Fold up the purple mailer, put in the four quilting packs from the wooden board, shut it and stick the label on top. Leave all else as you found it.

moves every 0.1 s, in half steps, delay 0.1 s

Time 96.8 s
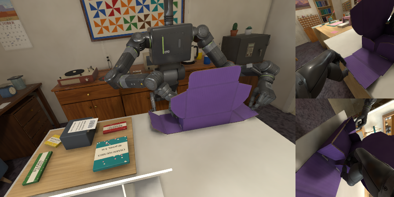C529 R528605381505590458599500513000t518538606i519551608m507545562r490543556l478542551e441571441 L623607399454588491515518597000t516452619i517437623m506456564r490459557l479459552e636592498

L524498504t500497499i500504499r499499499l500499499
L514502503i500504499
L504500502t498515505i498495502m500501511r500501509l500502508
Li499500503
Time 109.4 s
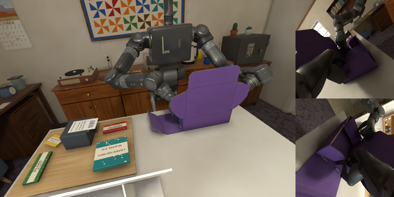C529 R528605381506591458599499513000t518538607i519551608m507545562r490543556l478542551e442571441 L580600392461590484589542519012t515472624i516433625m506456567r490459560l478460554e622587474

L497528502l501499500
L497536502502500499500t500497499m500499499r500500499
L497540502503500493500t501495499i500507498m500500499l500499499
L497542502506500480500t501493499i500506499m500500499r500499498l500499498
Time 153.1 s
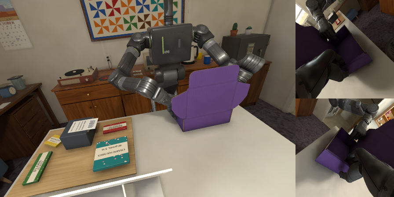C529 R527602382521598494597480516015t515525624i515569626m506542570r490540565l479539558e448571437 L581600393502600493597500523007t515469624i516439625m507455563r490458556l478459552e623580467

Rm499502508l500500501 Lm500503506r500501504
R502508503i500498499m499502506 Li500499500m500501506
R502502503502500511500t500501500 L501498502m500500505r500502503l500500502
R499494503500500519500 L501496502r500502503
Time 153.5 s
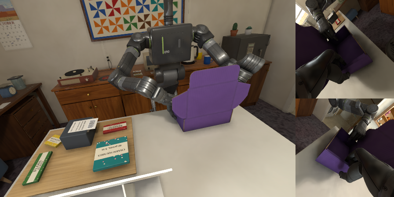C529 R527602382521598494597481515015t515525624i515568625m506543572r490540566l478539559e448570437 L581600393502600493597500523012t515473624i515434625m507457571r490459561l479461556e623580467

R500488504500498523500m500501505 Lr500501503l500500502
R499484503500498523500 Lm500500501
R499486503 L500496504r500499501l501500502
R499490503499500505500m500500498 Lr500499501
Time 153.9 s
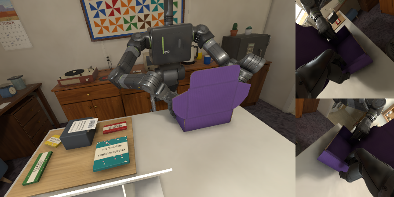C529 R527600382506600494599495516015t515526624i516567625m506544577r490540566l478539559e450566434 L581600393502600493597500523012t515473624i515434625m507457574r490461564l478461558e623580467

R498498504 Lr500499501l500500501
Rm500500498
hold
hold
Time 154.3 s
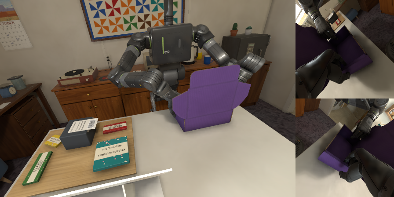C529 R526600382505600494599496516015t515526624i516567625m506544575r490540566l478539559e450566434 L581600393502600493597500523012t515473624i515434625m507457574r490460566l479461560e623580467

hold
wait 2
L502500499497498511500t500501500i500498500
L504502500495498522500
L507506500495498526500
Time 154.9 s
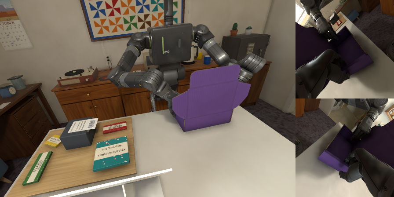C529 R526600382505600494599496516015t515526624i516567625m506544575r490540566l478539559e450566434 L581600392495599492597507524014t515473624i515432625m507457574r490460566l478461560e624581469

L506506499494498525500
L502512499
L500516500497500507500
R498500501 L499522503m499500501
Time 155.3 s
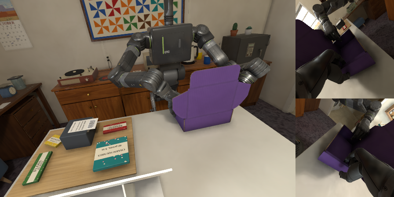C529 R526600382505600494599496516015t515526624i516567625m506544575r490540566l478539559e450566434 L581602392483598488595519524014t515474624i515432625m507457572r490460566l478461560e624584471

L499526503m499500503
L500532504m499499504
L503536505
L503542505m500499505
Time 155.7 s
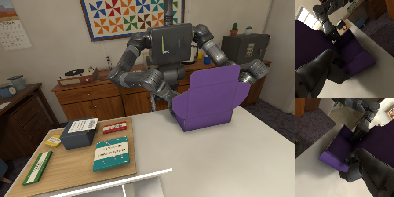C529 R526600382505600494599496516015t515526624i516567625m506544575r490540566l478539559e450566434 L581603391482598486595520523015t515474624i515432625m506455568r490460566l478461560e623585472

L503546505m500500507
Lm500501509
Lm500502511
Lm500502512
Lt500500501m500502513
Lm500502514
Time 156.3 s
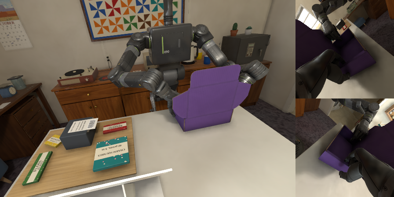C529 R526600382505600493599496516015t515526624i516567625m506544575r490540566l478539559e450566434 L581603391483597486595520523016t515475624i515432625m506455566r490460566l478461560e623585472

R505500497501500502500t500501500i499501500 L506532506508500493500t501498500i500501500m500502510
R509500495500500504500t500506499i500496499m500499498r500501499 L507516508511500484500t501493498i501507499m500501507r500500499l501500499
R510500494499498505500t500502500i500500501m500499499 L507500508512500477500t501486496i501514497m500501503r500500497l501500497
R510500494499498505500t500503499i500498500 L506486506511500472500t501484496i502515496m500500499
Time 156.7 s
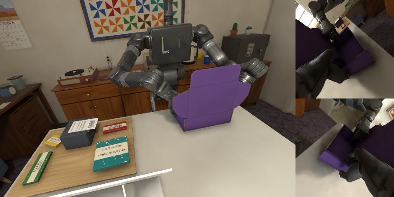C529 R527600381503600494599499517010t515529624i515565625m506543574r490541566l478539559e451565433 L582603392492599490597510524007t515469623i516439624m506456569r490460564l479461558e624583470

R508500498t501509498i501492498m500500498r500500498l501500498 L505480504508500479500t500503501i499495501m500501505r500500502l500500501
Rt500498500i499500500m500500501r500500501l501500501 L500480504503500489500t499508502i498490502m500502505r500500502
Rt500496501i499503501m500500501 Lt499510502i498490502m500500505r500500502
L500496504t499504501i499496501
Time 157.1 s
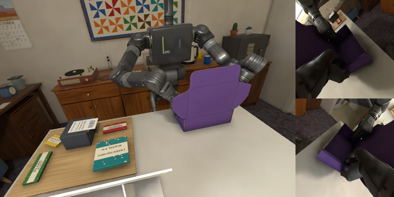C529 R528600381501600493599500517007t515531623i515563625m506543574r490540566l479539559e453565432 L583600392502600493597500524010t515471624i515435625m506457573r490460565l479461559e624580467

Rt500502501i500497501 Lt500493500i500503500
Rt500504500 Li500505500
Rt500505500i501494500 Lt501493500i501505500
Rt500505500i501493499 Lt500495500i500505500
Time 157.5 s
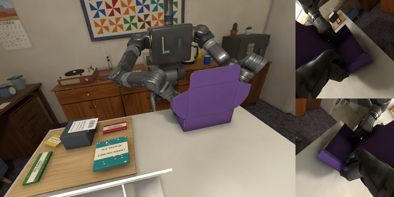C529 R528600381501600493599500517005t515532624i515561626m506543574r490541567l479539560e453565432 L583600392502600493597500524004t515466625i515438626m506456574r490460566l479461559e624580467

Ri501493499 Lt500495500i501505500
Rt500504500i501494500 Lt500494500i501505500
Rt500502499i500497499 Lt500499500i500502500
Rt501509497i501492497m500500498r500500498l500500498 Lt501493497i501507497m500500499
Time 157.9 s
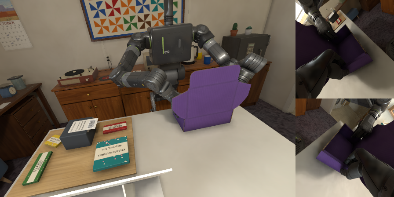C529 R528600381501600493599500517000t515535625i516557626m506543574r490541567l479539560e453565432 L583600392502600493597500524000t515463625i516441626m506456574r490460566l479461559e624579467

Rt501515494i502486493m500500497r500500497 Lt501487495i502513495m500500497r500500497l500500498
Rt502516494i503485493m500500497r500500497l501500497 Lt502482493i503517493l501500497
Rt502516495i503484494m500500497r500500497 Lm500500497r500500497
Ri503485494m500500497r500500497l501500497 Lm500500497r500500497l501499497
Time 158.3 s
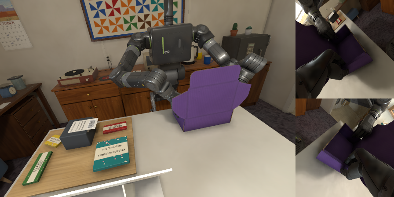C529 R528600381501600493599500517000t516536624i517555625m506543571r490541563l479539557e453565432 L583600392502600493597500524000t515462624i516443625m507456571r490460563l479461557e624580467

Rm500500497r500500497 Lm500500497
Rt501516494m500500497r500500497l500500498 Lm500500497r500500497l500500498
R501494502m500500497r500500497l500500498 L499496503m500500497r500500497l500500498
R501490502 L499490503
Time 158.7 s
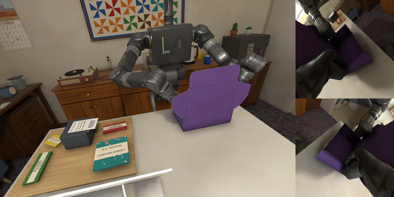C529 R528600381501600493599500517000t516536624i518556625m506544567r490540559l479539554e453565432 L583600392502600493597500524000t515462624i516443625m507456567r491460559l479460554e624580467

R501488502m500500497r500501497l500501498 L499488503m500500497r499499498l500499498
hold
Lm500500497
Rm500501499r499501499l500501499 Lm500499498r500499499l500499499
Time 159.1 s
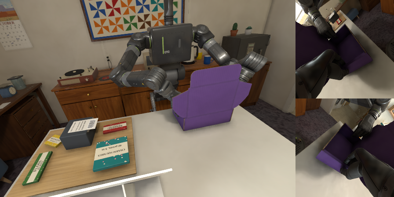C529 R528599381501600493599500517000t516536624i518555625m506544564r490541557l479540552e453564432 L583599392502600493597500524000t515462624i516443625m507456564r490459557l479459552e624579467

hold
B500499500
Rm500501499r500502499l500501500 Lr500498499 B502492500
L498498501 B506480500
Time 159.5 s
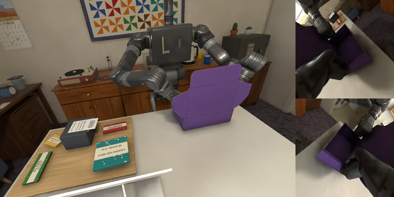C529 R528599380501600493599500517000t516536624i518555625m506545563r490542556l478541551e452564432 L583599392502600493597500524000t515462624i516443625m507455563r490458556l478459551e624579467

B510467499
B513455499
B515447499
B516445499
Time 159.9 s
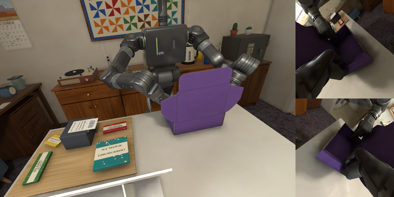C529 R510599372501600493599500517000t516536624i518555625m506545562r490543556l478542551e434564423 L565599383502600493597500524000t515462624i516443625m507455563r490457556l478459551e606579457

B515448499
B513455500
B510464500
B506478500
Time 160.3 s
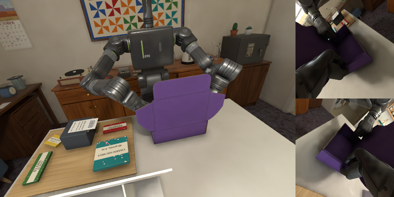C529 R490599362502600493599499517000t516536624i518555625m506545562r490543556l478542551e416564414 L545599374502600493597500524000t515462624i516443625m507455563r490457556l478459551e588579449

B503491500
hold
hold
hold
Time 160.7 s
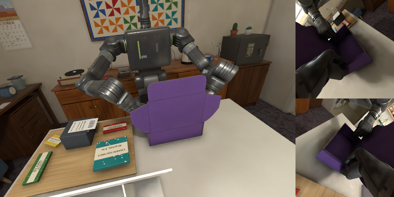C529 R490599362501600493599500517000t516536624i518555625m506545562r490543556l478542551e414564413 L545599374501600493597500524000t515462624i516443625m507455563r490457556l478459551e586579448

hold
hold
hold
hold
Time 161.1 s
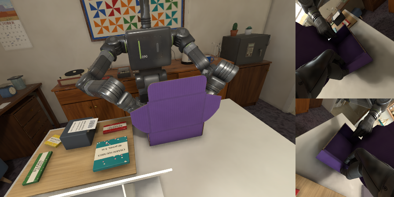C529 R489599361501600493599500517000t516536624i518555625m506545562r490543556l478542551e414564413 L544599373502600493597500524000t515462624i516443625m507455563r490457556l478459551e586579448

hold
R500498512 L502498511
R499498522t502516494 L500500516500502500500
R499498529500502500500 L499500522
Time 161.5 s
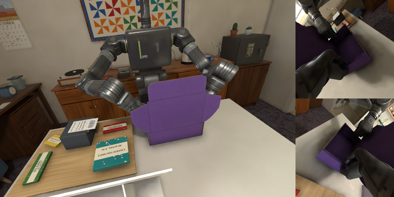C529 R489599363501600493599500517000t516536624i518555625m506545562r490543556l478542551e413565414 L544599375502600493597500523000t515462624i516443625m507455563r490457556l478459551e586580449

R497498530500504500500 L500500523500504500500
R498500527 L499500522
R500500523500502500500 L500500519500502500500
R499502514 L500502512500502500500
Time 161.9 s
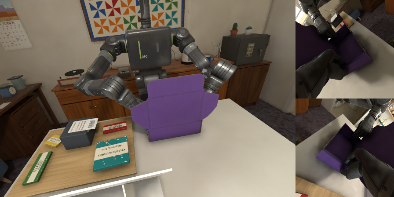C529 R489600369501600493599500515000t516536624i518555625m506545562r490543556l478542551e410566416 L544599378502600493598500522000t515462624i516443625m507455563r490457556l478459551e588581451

R499502505t501512496i501488496 L499504505t502487495i502512496
Rt500504499i500496499 Lt501496499i501504499
Rt500499500i500501500 Lt500501500i500499500
Rt500499500 Lt500501500
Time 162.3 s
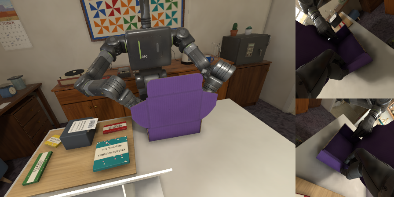C529 R488600369501600493599500514001t516535624i517557626m506545562r490543556l478542551e409567417 L544600379501600493598500521000t515463625i516442625m507455563r490457556l478459551e588582451

Rt500498500i500501500 Lt500502500i500498500
Rt500498500i500502500 Lt500502500i500498500
Rt500495500i499506500m500500502r500499501l500499501 Lt500507500i499494500m500500502r500501501l500501501
Rt500495500i499507500m500497504r500499502l500500503 Lt500507500i499493500m500499504r500501502l500501504
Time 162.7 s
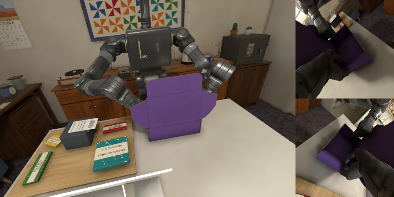C529 R488600369501600493599500514006t516532624i517560626m506545563r490543556l478542551e409567417 L544600379501600493598500521005t515467625i516438625m507455564r490457556l478459551e588582451

Rt499496500i498506500m500499504r500498506l500499504 Lt500506500i499496500m500501505r500502506l500501503
Rm500499507r500499504l501498506 Lm499502507r500501504l501501505
Rm500501505r500499506 Ll501501504
Rm500500503r500499505l500500502 Lm500501504r500502503l501501504
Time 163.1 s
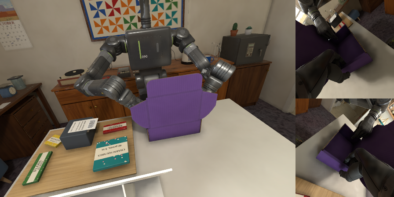C529 R488600369501600493599500514012t515528624i515566626m506543570r490541562l478540557e409567417 L544600379501600493598500521012t515472625i515434625m506457571r490459561l479461557e588582451

Rm500500502r500499503l500500501 Lm500500502r500502503l500500502
Rm500500502r500500502l501500501 Lm500500502r500501503
Rm500500502r500500501 Ll500500501
Rm500500502 Lr500499501
Rl500499501 Lr500499501
hold
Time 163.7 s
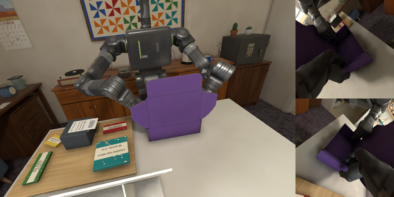C529 R488600369501600493599500514012t515528624i515566626m506543574r490540566l479539559e409567417 L544600379501600493598500521012t515472625i515434625m506457574r490460565l479461560e588582451

R499474503t500494500i500505500 L499474503t500501500i500499500
R499432503t500493500i500506500 L499430503
R491412508500508500500t500496500i500504500 L514408512500494500500
R474432523503518501500t500493500i500507500 L542420531504482502500
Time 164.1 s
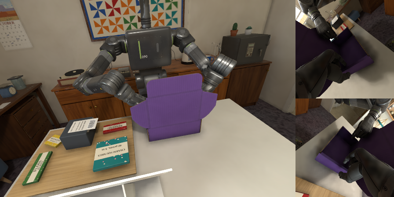C529 R488592369501600493599500514020t515522624i515571626m506543574r490540566l478539560e409565416 L544592379501600493598500521013t515473625i515433625m506457574r490460566l479461560e588580450

R460458534507526500500t500491500i500509500 L566442547507474503500
R453466535507530500500 L574450553507470503500e561486543
R455466534507530500500 L573450552507470503500e568476547
R455466534506528499500 L572450550507470503500e566472547
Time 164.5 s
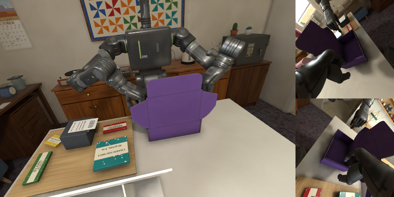C529 R479582376500600497600500493033t515514624i515580626m506543574r490540566l478539560e398560420 L558579389501600497591501541013t515473625i515433625m506457574r490460566l479461560e601575457

R464472526506522499500 L557460540505476501500e553474538
R480484514504512500500 L528478523e529484520
hold
hold
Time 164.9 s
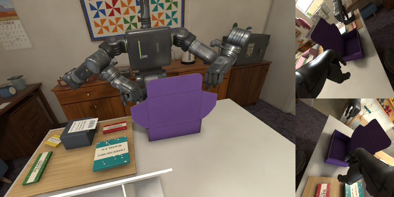C529 R475578380500600500599500483033t515513624i515580626m506543574r490540566l478539560e393559423 L566573395500600499586500550013t515473625i515433625m506457574r490460566l479461560e608572462

hold
hold
hold
L500498504
